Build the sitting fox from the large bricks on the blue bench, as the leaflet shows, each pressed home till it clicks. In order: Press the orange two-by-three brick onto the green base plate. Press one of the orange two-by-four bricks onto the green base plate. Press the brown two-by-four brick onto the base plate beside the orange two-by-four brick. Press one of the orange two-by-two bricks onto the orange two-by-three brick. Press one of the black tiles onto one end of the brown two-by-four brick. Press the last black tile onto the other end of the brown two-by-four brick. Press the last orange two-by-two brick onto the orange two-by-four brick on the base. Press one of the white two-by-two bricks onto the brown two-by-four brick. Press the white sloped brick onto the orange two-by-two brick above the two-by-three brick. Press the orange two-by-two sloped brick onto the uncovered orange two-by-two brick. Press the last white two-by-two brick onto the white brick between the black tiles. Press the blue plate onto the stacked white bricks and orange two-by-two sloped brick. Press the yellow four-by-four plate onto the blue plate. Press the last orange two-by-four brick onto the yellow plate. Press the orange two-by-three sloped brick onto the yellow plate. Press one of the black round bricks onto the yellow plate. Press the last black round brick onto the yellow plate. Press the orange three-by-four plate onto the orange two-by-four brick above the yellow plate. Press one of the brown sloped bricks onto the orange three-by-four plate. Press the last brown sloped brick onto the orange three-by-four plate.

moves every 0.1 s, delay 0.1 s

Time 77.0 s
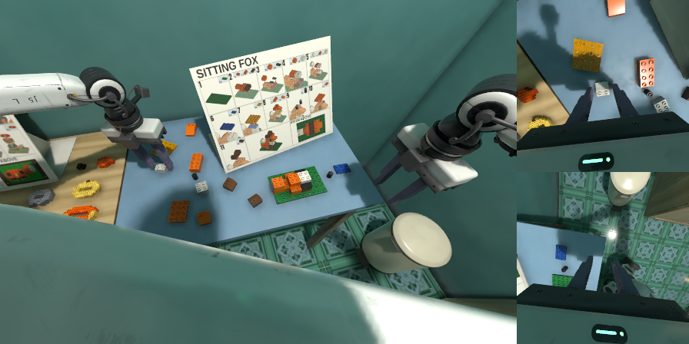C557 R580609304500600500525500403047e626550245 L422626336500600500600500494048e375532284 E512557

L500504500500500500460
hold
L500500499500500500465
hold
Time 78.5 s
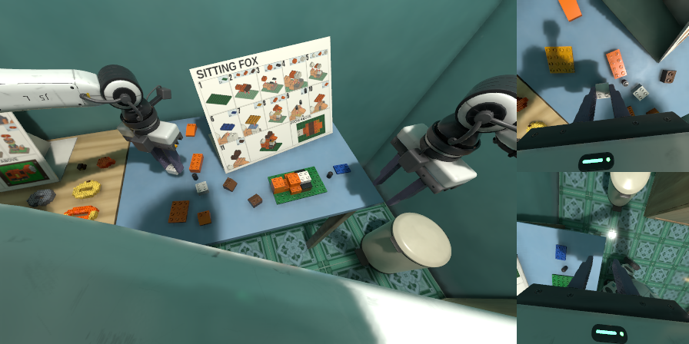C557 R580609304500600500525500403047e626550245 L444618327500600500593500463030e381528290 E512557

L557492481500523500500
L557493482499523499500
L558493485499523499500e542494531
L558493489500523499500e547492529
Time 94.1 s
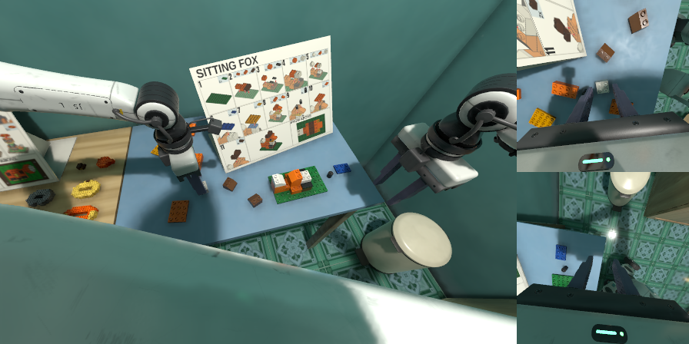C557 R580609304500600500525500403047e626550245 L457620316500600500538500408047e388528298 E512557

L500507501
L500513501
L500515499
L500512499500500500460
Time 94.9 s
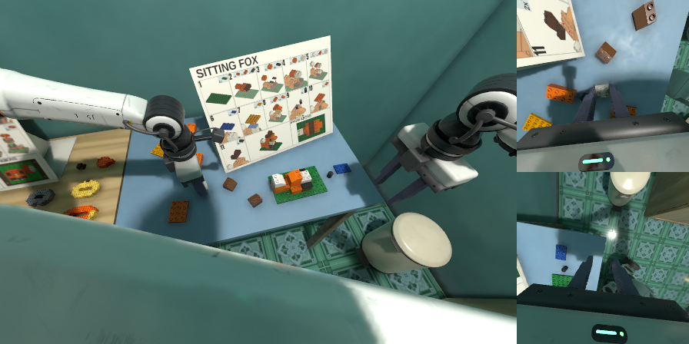C557 R580609304500600500525500403047e626550245 L457626316499600500538501407030e390531299 E512557

L500501500499500499490
L500501500500500500490
hold
hold
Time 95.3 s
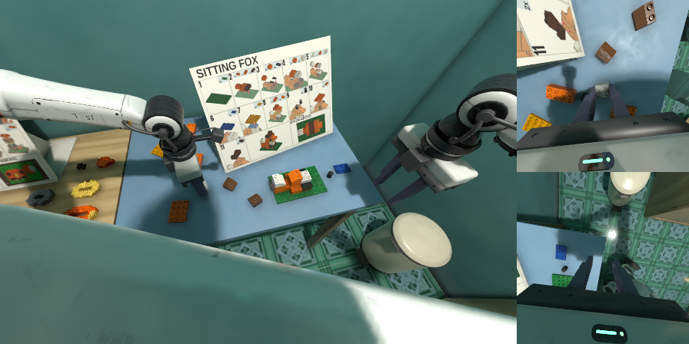C557 R580609304500600500525500403047e626550245 L457626316500600500538500407030e389531299 E512557

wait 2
L507489501
L517478501500501500500
L532471503500502500500e524483517
L546469504500502500500
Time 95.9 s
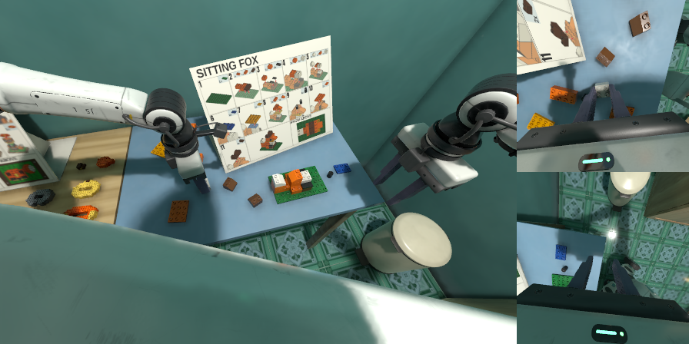C557 R580609304500600500525500403047e626550245 L462620317500600500537500407030e395527303 E512557

L554471504500503500500
L557475504499503500500
L559479505500503500500
L561484505500503499500
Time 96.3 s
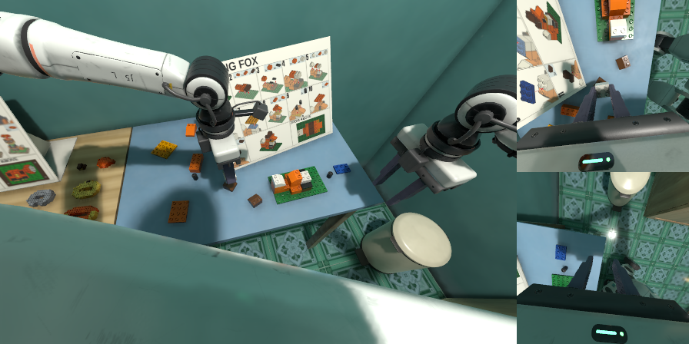C557 R580610304500600500525500403047e626551245 L486608319499600499533500406030e417522313 E512557

L562490504500503499500e558497511
L562495504500503499500e559497506
L561499505501503499500e558504502
L558503506501503499500e555508498
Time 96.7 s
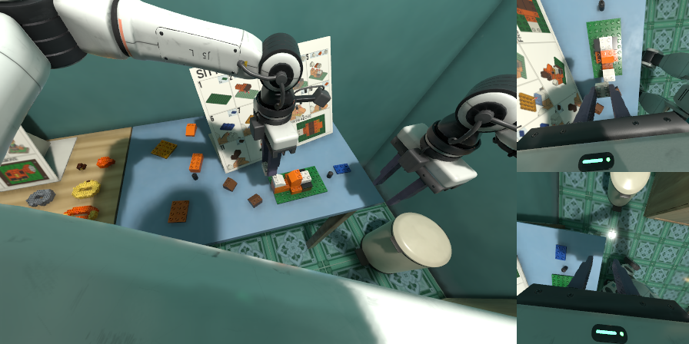C557 R580609304500600500525500403047e626550245 L513604320499600499529499404030e444522316 E512557

L549508504
L538511504501501499500
L522516503
L508518503
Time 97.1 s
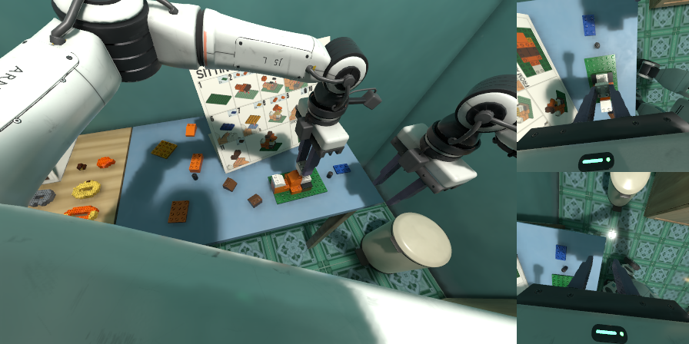C557 R580609304500600500525500403047e626550245 L533607322499600499526499404030e461527314 E512557

L501512502
hold
L499501500
hold
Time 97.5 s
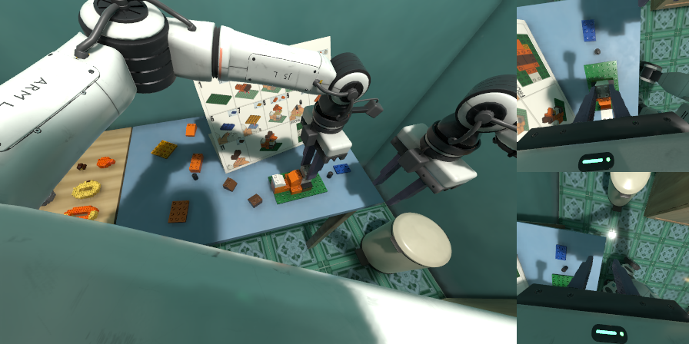C557 R580609304500600500525500403047e626550245 L534612322500600500526500404030e461528314 E512557

hold
hold
L498503500
L497506499
L497507499
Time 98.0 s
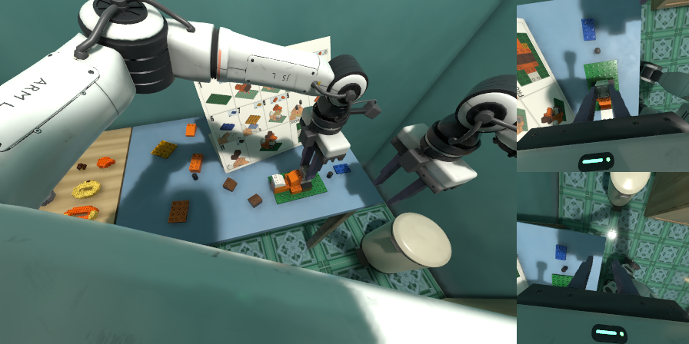C557 R580609304500600500525500403047e626550245 L533613322500600500526500404030e460529314 E512557

L499507500
L500506500
L500506500
L500509500
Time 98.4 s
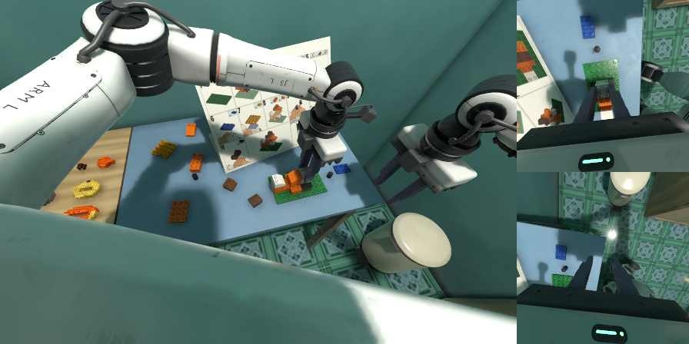C557 R580609304500600500525500403047e626551245 L533615322500600500526500404030e460530314 E512557

L500510500
L500509500
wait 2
L500504500
L500500500500500500510
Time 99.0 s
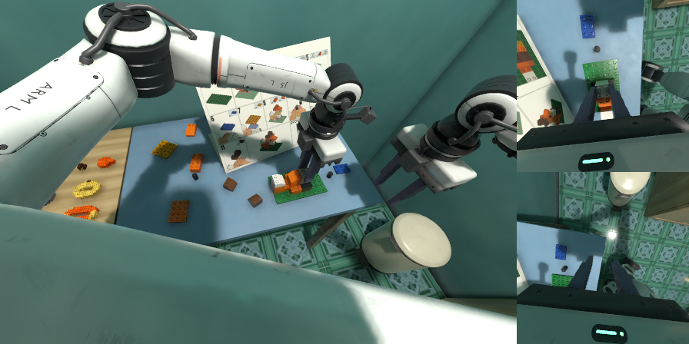C557 R580610304500600500525500403047e626551245 L533615322500600500526500404030e461530314 E512557

L500499500500500500508
L500498500
hold
hold
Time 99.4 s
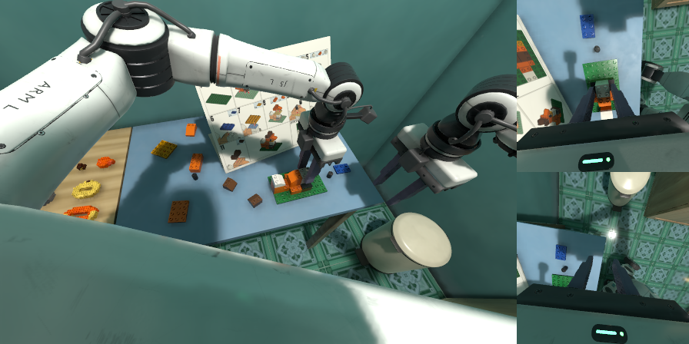C557 R580609304500600500525500403047e626550245 L533615322500600500526500404038e460530314 E512557

hold
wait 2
R498491504 L499489500
R496482510 L495480500500502500505
R492480518500501500500 L481482500500509500500
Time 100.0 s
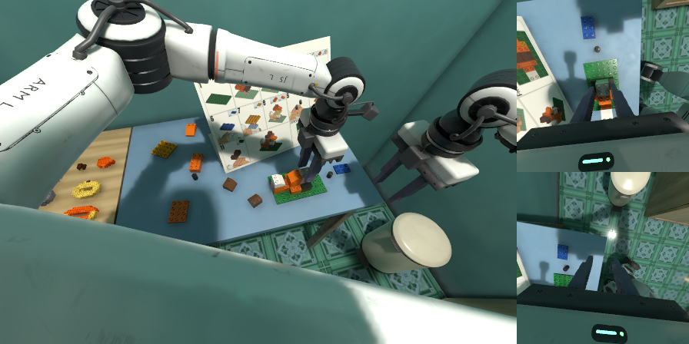C557 R579605306500600500525500403047e625549248 L532610322500600500525500403038e459527315 E512557

R489484526500502500500 L466490500500518500522
R486496534500502500500 L454495500500526500500
R484509540500502500500 L447497500499531500518
R483520541501502499500 L445498500499534500500
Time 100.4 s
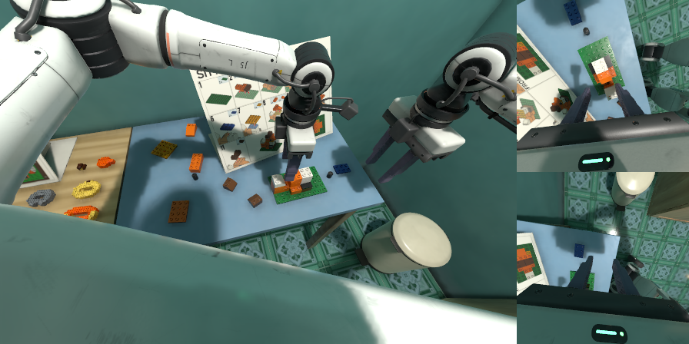C557 R573603320499600499522499403047e617550261 L513607322501600501489501401079e439525317 E512557

R484527539501502499500 L444500500499534501500
R488529530501502500500 L444500499500534501500
R492528521 L444500499500534501500e447496486
R496524512501501500500 L444500499500533501500
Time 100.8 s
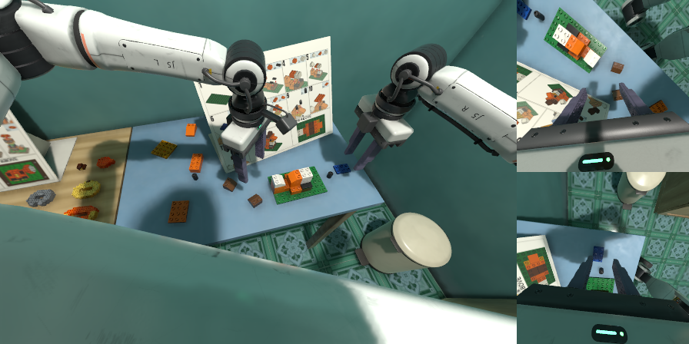C557 R568615334500600499520499402047e607553270 L489606322501600501441501420079e415523313 E512557

R498518506 L445501500499532502500
R499510503 L451502500499529502500
L459504500500524501500
L470506500500516501500
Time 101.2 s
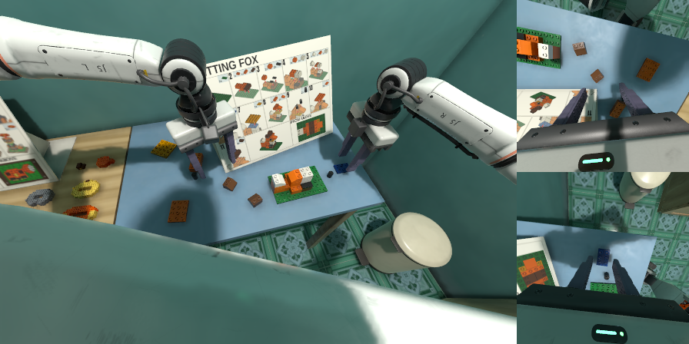C557 R567619335500600500519500402047e605555271 L468607322501600501412501452079e396525303 E512557

L480507500499509501500
L490505500499504501500
hold
hold
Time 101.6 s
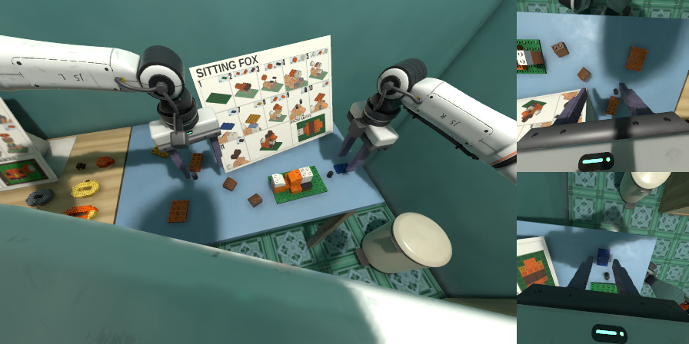C557 R567619335500600500519500402047e605555271 L462609322500600500408500460079e392526301 E512557

hold
R501509499
R501517499500501500500
R501518500
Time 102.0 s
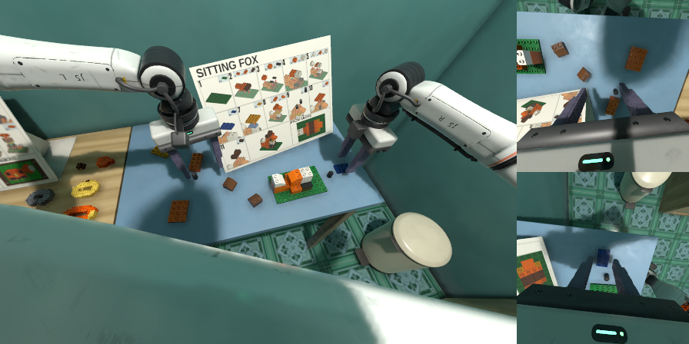C557 R568623335500600500518500402047e605557270 L462609322500600500408500460079e392526301 E512557

R500515500500500500460
R500509500500500500460
R500504500501500500460
hold
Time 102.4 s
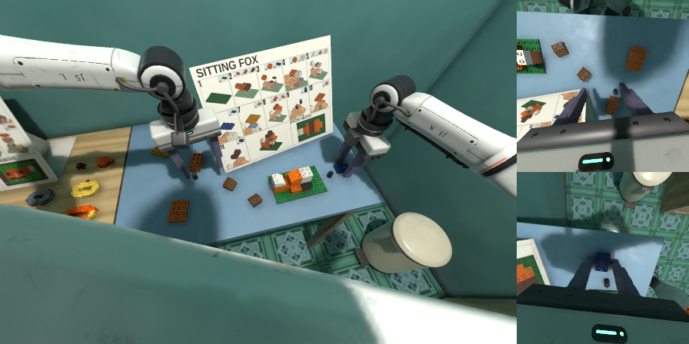C557 R568627335500600500518500402033e605559270 L462609322500600500408500460079e392526301 E512557

R500500500500500500460
R500500500500500500490
R500500500500500500490
R500500500500500500490
hold
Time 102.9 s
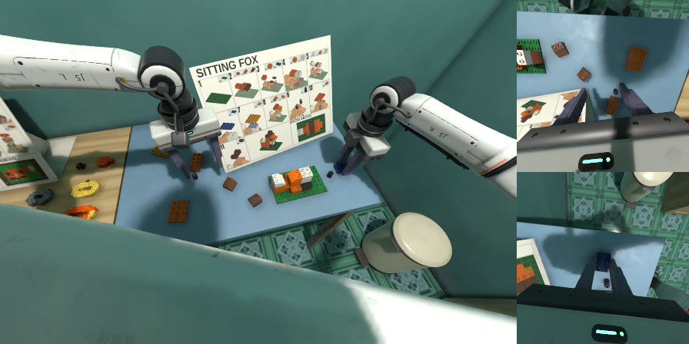C557 R568627335500600500518500402031e605559270 L462609322500600500408500460079e392526301 E512557

hold
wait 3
R497486499
R492472497500499500500
R479464492500498500500
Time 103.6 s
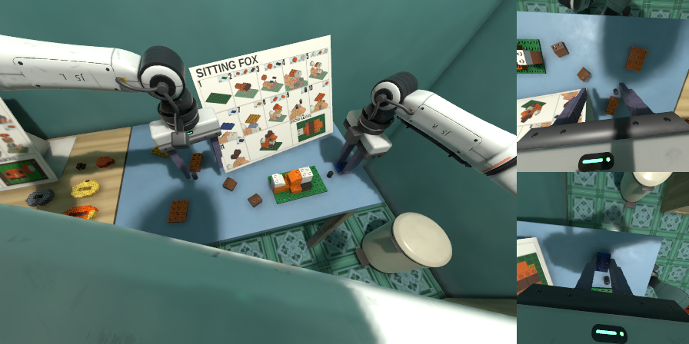C557 R565619334500600501519501402031e606556270 L462609322500600500408500460079e392526301 E512557

R464464486499497500500
R452470482499497500500
R447480480499497500500
R449488481
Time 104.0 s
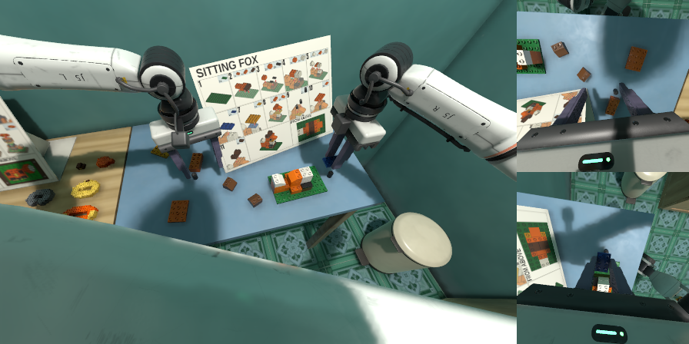C557 R544608326500600500524500403031e600553276 L462609322500600500408500460079e392526301 E512557

R456493484500498500500e479496514
R467499488e486492510
R478503492500499501500e490495507
R490504496e495500503
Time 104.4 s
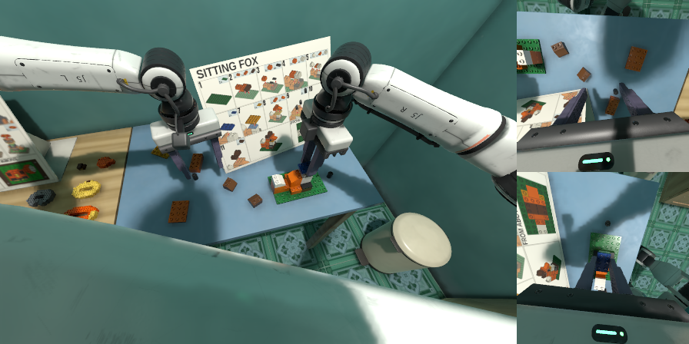C557 R531608322500600500525500403031e593551280 L462609322500600500408500460079e392526301 E512557

hold
R500500500
hold
hold
R501503500
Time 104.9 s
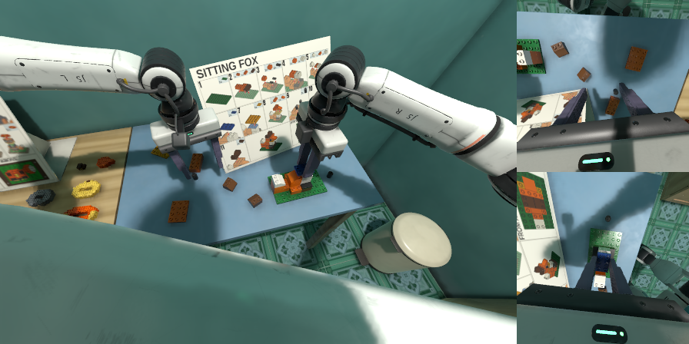C557 R531608321500600500525500403031e593552280 L462609322500600500408500460079e392526301 E512557

R501506499
R500507499
R500507500
R500508500
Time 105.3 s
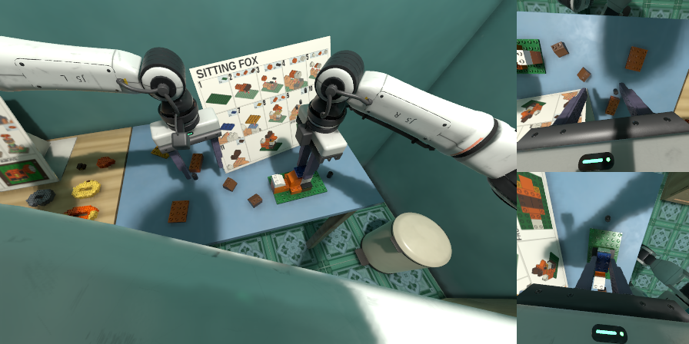C557 R531611321500600500525500403031e593553280 L462609322500600500408500460079e392526301 E512557

R500509500
R500512500
R500515500
R500513500
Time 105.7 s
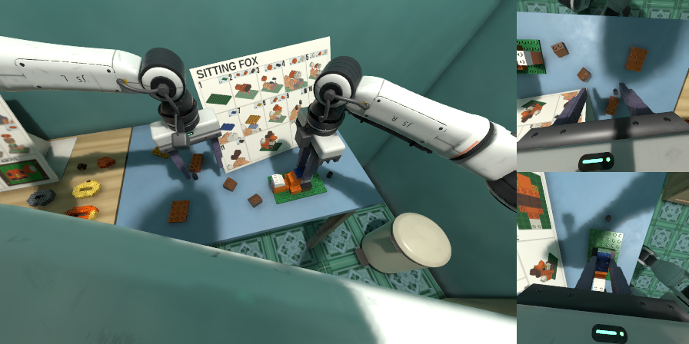C557 R531612322500600501526501403031e593554280 L462609322500600500408500460079e392526301 E512557

hold
hold
R500507500
R500501500499500500510
R500499500499500500509
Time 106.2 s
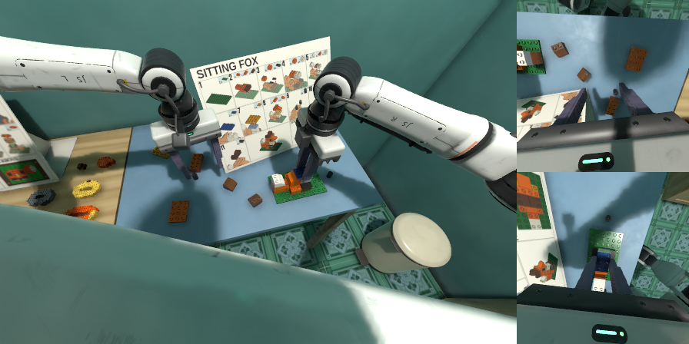C557 R531612322500600500526501403031e593553280 L462609322500600500408500460079e392526301 E512557

R500498500
hold
hold
hold
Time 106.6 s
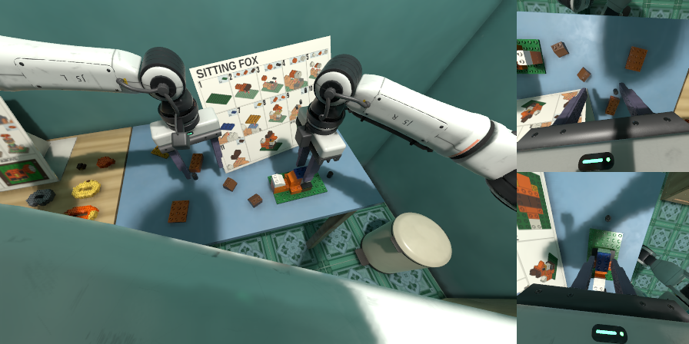C557 R531611321500600500526500403040e593553280 L462609322500600500408500460079e392526301 E512557

hold
hold
R502492500 L489498504500496500500
R507485501500502500496 L475496509500492500500
R520486504500510500500 L461499515500485500500
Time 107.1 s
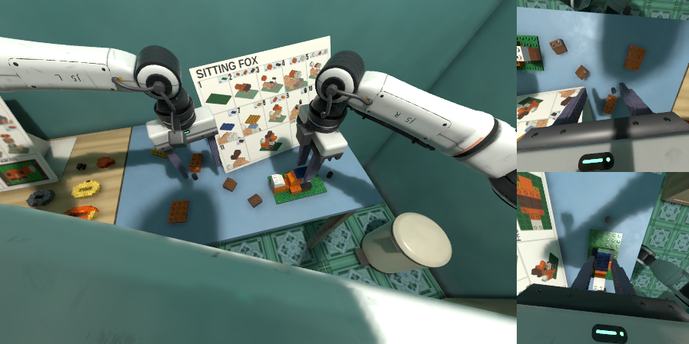C557 R533607322500600500523500403038e594551280 L455608324500600500412500452079e388526298 E512557

R535492508500519500489 L451506520500479500500
R545496510500526500500 L448510525500477500500e478503476
R550498511500529500497 L449511531500476500500
R553500512500530500500 L454510538501476501500
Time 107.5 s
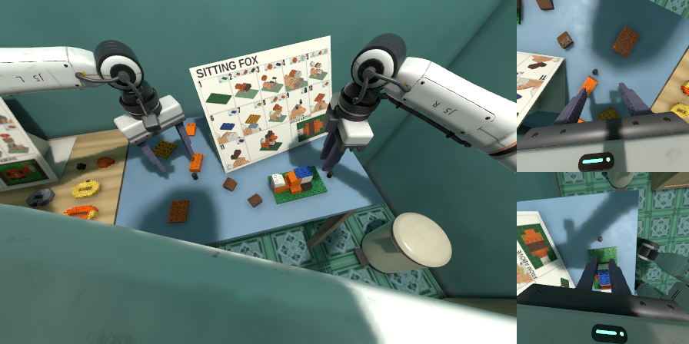C557 R554605326499600500483500401026e604550274 L433612337501600499435500424079e378528288 E512557

R553501512500530499500 L460512541500477501500
R552502511500530499500 L467512540500480501500
R550503511500529500500 L474511535501483501500
R544504510500525500500 L483511526501488501500
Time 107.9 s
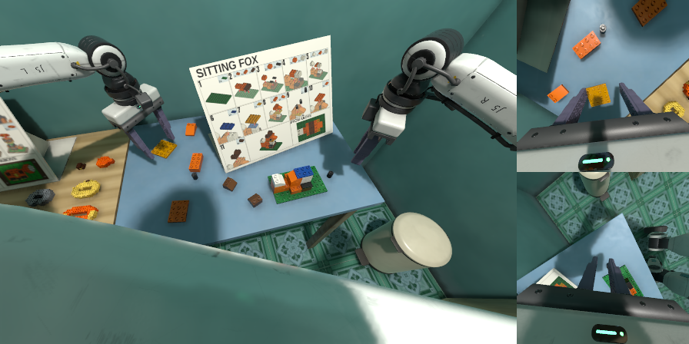C557 R574606331499600500446500416026e612549267 L420616351500600499457499410079e381530290 E512557

R536505508500520499500 L491511516501494500500
R525506506500513499500 L496507508501498500500
R516507503500507500500
R508505501501503500500 L501500501
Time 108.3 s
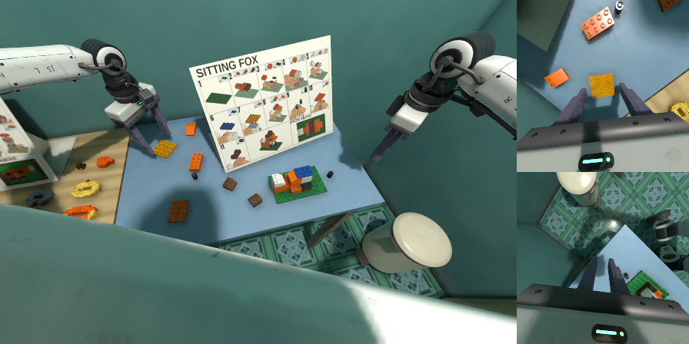C557 R586609333499600500428499430026e614549264 L417619356500600500463500407079e382531293 E512557

hold
R500499501500500499500
hold
hold
